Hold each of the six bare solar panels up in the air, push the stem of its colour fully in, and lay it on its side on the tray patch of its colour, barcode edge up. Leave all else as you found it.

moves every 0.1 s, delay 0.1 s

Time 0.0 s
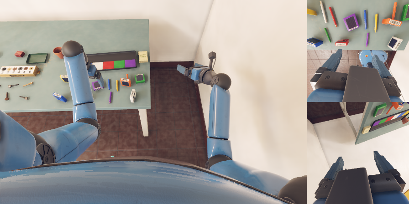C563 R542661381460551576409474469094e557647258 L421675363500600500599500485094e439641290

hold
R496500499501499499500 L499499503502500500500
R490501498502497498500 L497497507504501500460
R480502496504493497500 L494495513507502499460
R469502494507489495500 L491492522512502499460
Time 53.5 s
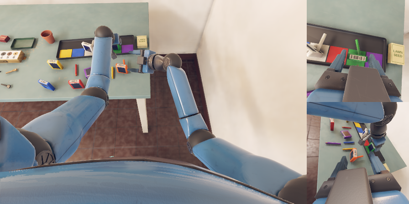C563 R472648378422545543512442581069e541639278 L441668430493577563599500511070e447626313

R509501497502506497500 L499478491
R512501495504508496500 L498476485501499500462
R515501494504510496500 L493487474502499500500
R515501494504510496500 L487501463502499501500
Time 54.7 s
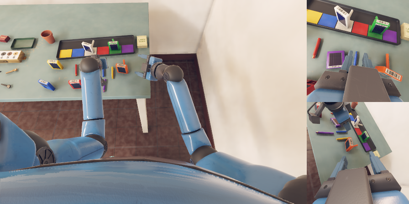C563 R482649374439548563522434572069e544645266 L429669393489572568599500516032e445647276

hold
hold
hold
L499507502
L499514505
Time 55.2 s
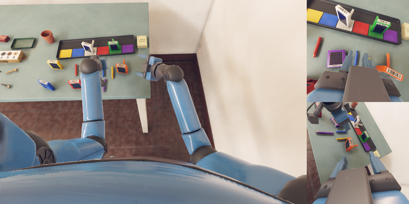C563 R482649374439548563522434572069e544645266 L429670392488572569599500517032e445647275

L498518507
L498519508
L499514506
L500506503
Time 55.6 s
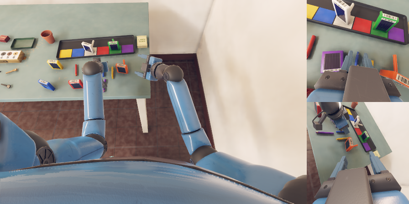C563 R482649374439548563522434572069e544645266 L428678395488572569599500517032e445647276

hold
L500500500
L500500500500500500468
hold
hold
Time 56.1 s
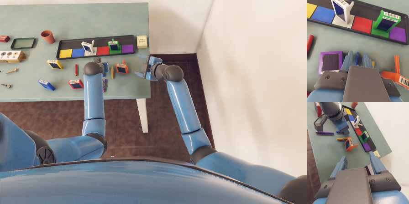C563 R482649374439548563522434572069e544645266 L428679396488572569599500517032e445647277

hold
hold
hold
hold
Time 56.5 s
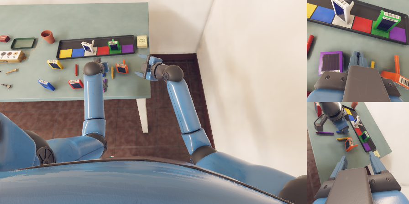C563 R482649374439548563522434572069e544645266 L428679396488572569599500517009e445647277

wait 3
R502500501502500499500 L500494499
R505499503504501499500 L502488499499500499500
R508498506507501499500 L508480499497500496500
R510497508509501498460 L515472498494500492500
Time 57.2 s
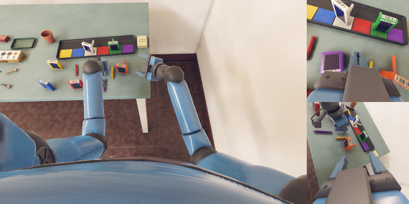C563 R483649375440546565522431569069e544645265 L429676395489573568599499517008e445647277

R509498507507501498460 L523471497491500489500
R506498505505501499460 L528473496490500486500
R503499502503501500460 L531477495489500484500
R501500500501500500470 L531480495488500484500
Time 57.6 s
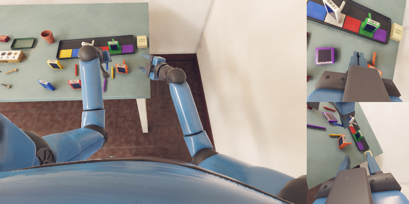C563 R486648378441540570521424561044e545645264 L439664394503581558597483518008e445644284

L531482495488500484500
L532484495488500484500
L532487495488500484500
L532489495489500484500
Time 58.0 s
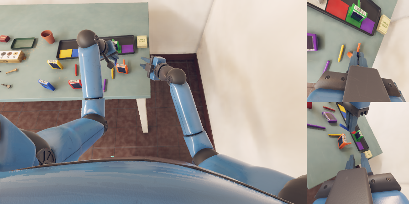C563 R487648378441540570521424561021e546646263 L453656392523587543591464523008e445640294

L532490496489500484500
L531492495488500484500
L530495495489500484500
L530498495489499484500
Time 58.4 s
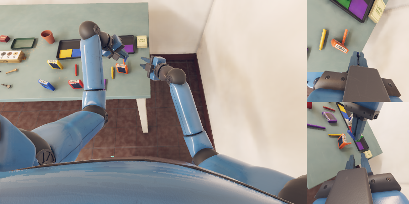C563 R487648378441540570521424561021e546646263 L467652390544585528580448531008e445636300

L528501495490499486500
L524502496492500488500
L516502498495500492500
L508501499497500496500
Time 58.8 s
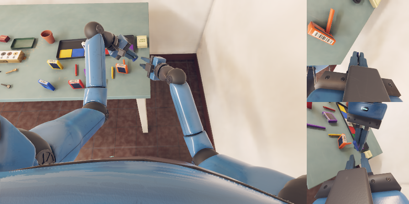C563 R487648378441540570521424561021e546645263 L478653388560578517568439540008e446634303

hold
L500500500
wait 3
R494499502
R487498503
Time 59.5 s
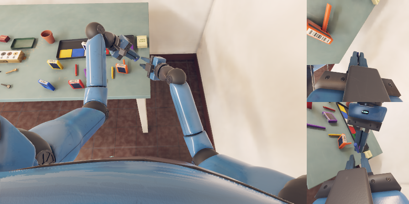C563 R487648378441540570521424561021e546645263 L479653388562577516567438541008e446634303

R482498504
R482497505
R487498503501500501500
R494499501
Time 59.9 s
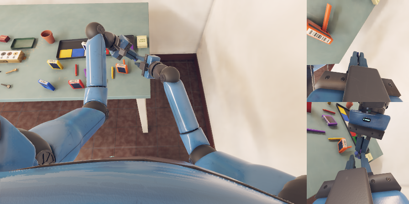C563 R480648380441540570521424561021e543644267 L479653388562577516567438541008e446634303

R499500500500500500500
R500499500
hold
R500500500500500500479
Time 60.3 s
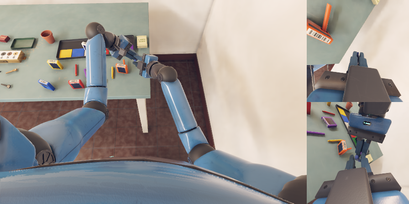C563 R478648380441539570521423561021e542644267 L479653388562577516567438541008e446634303

hold
hold
hold
hold
hold
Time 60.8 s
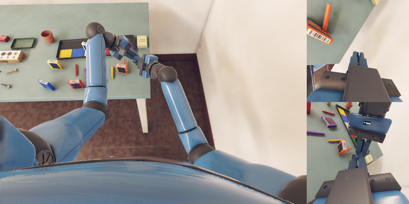C563 R478648380441539571521423561009e542644267 L479653388562577516567438541008e446634303

hold
hold
L500500499500500500511
hold
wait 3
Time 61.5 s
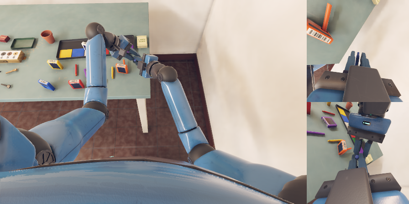C563 R478648380441539570521423561009e542644267 L479654388562577516567438541019e446634303

hold
L496495501
L489490501
R499499500499501501500 L477488498502501501500
R499499501498501502500 L466489494504503503540
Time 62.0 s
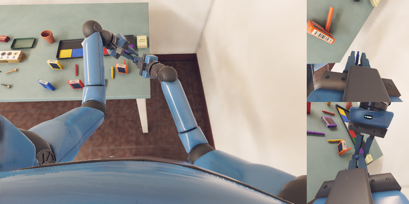C563 R478648380441539571522424561009e542644267 L476651388562577516567438540019e445634304

R498499503496503505500 L456495489506505506540
R498499506494505508500 L450501484509506508540
R497498507493505509500 L449505482510506509540
R497497508492505510500 L448507483510507509540
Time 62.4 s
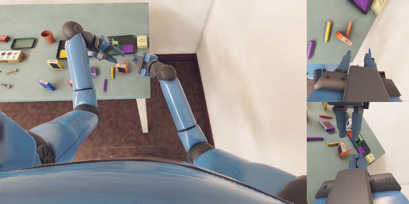C563 R477647382441539571532431565009e541643268 L456649382556581521575441528049e439635300

R497497508491506511500 L447508483510507509500
R497498508491506511500 L446508483510507510500
R497498508491506510500 L447508484510507510500
R497498508491506510500 L447507484510507509500
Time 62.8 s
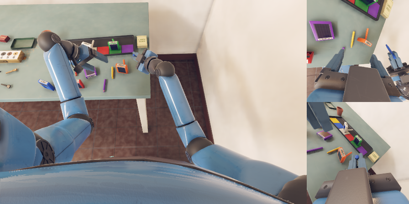C563 R476646386441539571548446570009e540642272 L432653375546584528585449511082e433639293

R497498507491506510500 L447507484511507510500
R497498508492507510500 L447507484511507510500
R497498508492507511500 L447506484510507510500
R497498508491506511500 L446505485510507510500
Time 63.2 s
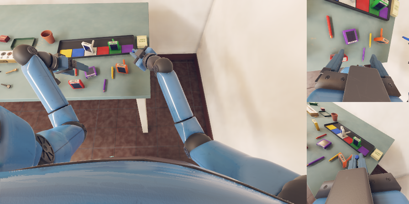C563 R474646390442540571562465570009e539640275 L408656368538584538592462493082e427641286

R497497508491506510500 L446505485511507510500
R497498508491506510500 L447505485511507510500
R497498508492506511500 L447505485511507510500
R497498508492506511500 L447505485511507510500
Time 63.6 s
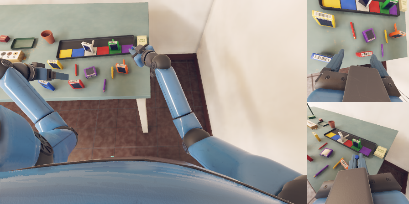C563 R473645393442540571573485567009e537638279 L385658361530582548595478478082e420641281

R497499507492506510500 L449505485511507510500
R497498507492505509500 L453505486510507510500
R498498505494504507500 L465504490508505508500
R500499503496503505500 L478502494505503505500
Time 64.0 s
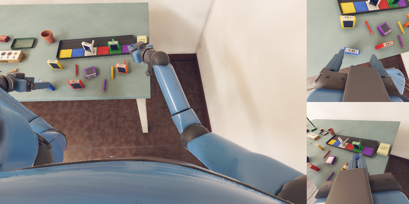C563 R472644397442540571579505562009e536636282 L363661355525578558594496465082e412639278

R500499501 L490501497
hold
hold
hold
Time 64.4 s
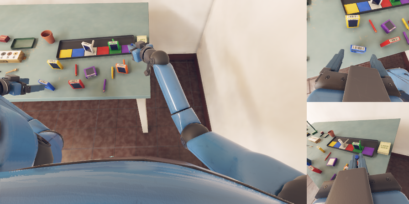C563 R471644397442540571580509560009e536635283 L359661354524577560593500463082e409638277

R500500500
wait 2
L501507502
L502516505
L503523508
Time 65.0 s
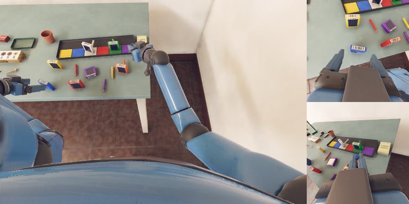C563 R471644397442540571580508560009e536635283 L359664354524577559593500463082e410638277

L504527509
L504525508
L503520506
L502513504
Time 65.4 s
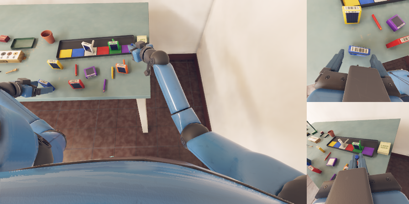C563 R472644397442540571580508560009e536635282 L361674358524577559593500463082e412638277

L501507502
hold
L500500500
L500500500501500500466
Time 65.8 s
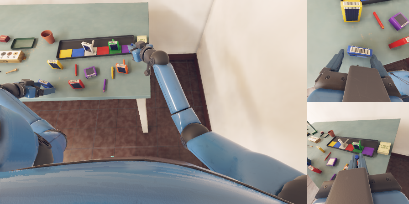C563 R472644397442540571580508560009e536635283 L361677359524577559593500463082e412639278

hold
hold
hold
hold
